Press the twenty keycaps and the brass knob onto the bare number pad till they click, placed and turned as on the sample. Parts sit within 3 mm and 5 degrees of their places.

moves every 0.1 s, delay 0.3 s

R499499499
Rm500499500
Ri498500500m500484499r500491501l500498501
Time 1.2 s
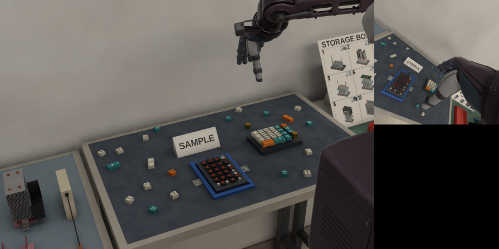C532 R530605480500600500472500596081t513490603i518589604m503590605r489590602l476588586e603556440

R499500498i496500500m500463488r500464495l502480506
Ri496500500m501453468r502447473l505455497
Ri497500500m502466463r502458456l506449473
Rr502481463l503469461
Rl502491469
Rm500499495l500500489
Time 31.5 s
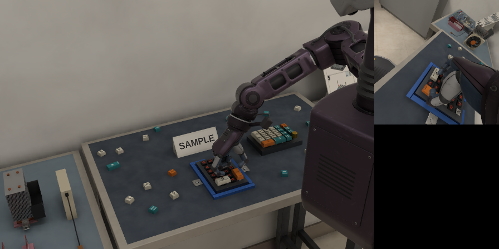C532 R521677481519598490410514459025t513513591i514565592m505536562r492534555l482533549e591602507

R500503499500499499500
R500507499500498499500
R500512499500497500500
R499515499
R500514499
Ri499502502
R502504500i498504504
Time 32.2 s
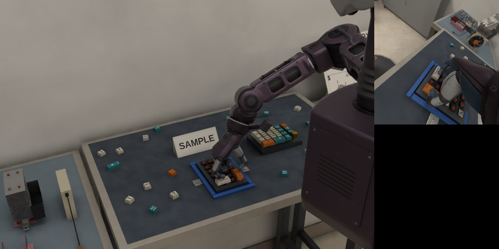C532 R521680481520598490411514456024t513513591i514564590m505536562r492534556l482533550e590604507

R503494500i498505505
R502489500i498505505
hold
Ri500499500
Ri500498499
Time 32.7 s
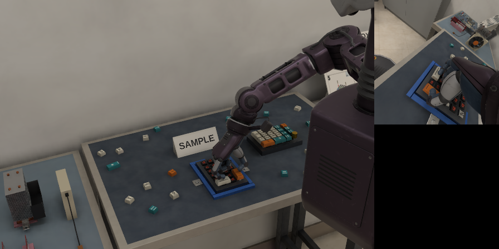C532 R521680481519598490411513456025t513513591i513565592m505536562r492534556l482533550e591605507

hold
R500498500t501504500i501494499
R503492500500501500500
R508486501501503501500e511486500
R521487504502508504500i500498500
R535491507503514506500t500502500
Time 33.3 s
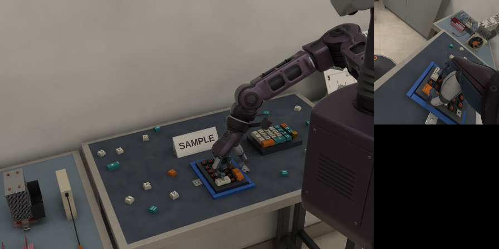C532 R521678481520597490411514456023t513514591i513564592m505536562r492534556l482533550e591604507

R551495511504519509500t500502500e574500493
R560499512506522510500t500501499i501497499r500500499l500500499e587511483
R560507512507522509500t500501500i500500499r499500500l500501500
R552515510507520508500
R535522507505515505500i500501500
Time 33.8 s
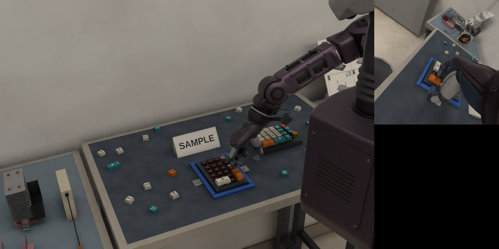C532 R534673485511599491404508473017t514519591i514559592m505536562r492534556l482533550e610599506

R520525504503509503500
R508521502l500499500
R502514501
R500507500
hold
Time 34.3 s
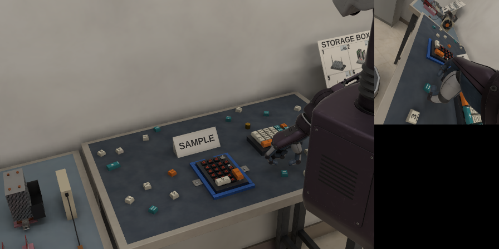C532 R556681490497600499400497503015t514520591i514559591m505536562r491534556l482533550e639608495

hold
hold
hold
R499506499501499500500
R499512498501498500500
R499510498
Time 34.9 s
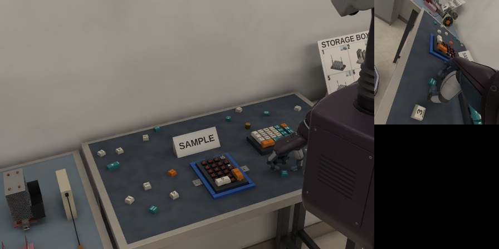C532 R557685490496600500400496503015t514520591i514559591m505536562r491534556l482532550e639609495

hold
hold
hold
Rt501511500i501489501
Rt500503499i500498500r501500499
Rt500503499i500497500r501500500
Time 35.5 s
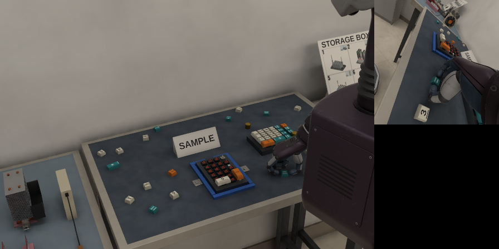C532 R557688490496600500400496501015t514520591i514559591m505536562r491534556l482532550e638611495

Ri500498499
Rt500499499i501495499m500500498r500500499l501501499
Rm500500497r500500497l501500498
Rt500504500i500496500m500500501r499500500l501500500
Rt501502500i499500500m500500502l500500501
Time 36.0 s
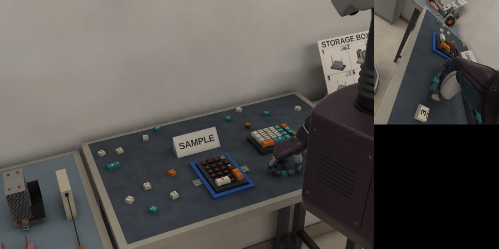C532 R557688490496600500400496501007t514525590i515553591m505536562r492534556l482532550e638611495

Rt501503499i500499499m500501500r500500499l500500499
Rm500500498
R500500500t500503499i501496499m500500497r500500497l500500498
R500499500499500499500m500500497l500500498
R500496500r500501498
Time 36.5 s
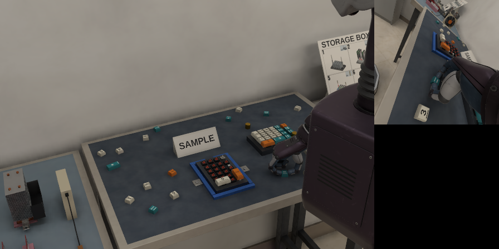C532 R557688490496600500400496501006t515525590i515551591m505537561r492534554l482533549e638611495

R499493499m500500498l500501499
R494491500500499500500
R486490502500496500500
R473489506500492500500e475494514
R457488511501487500500e459490521
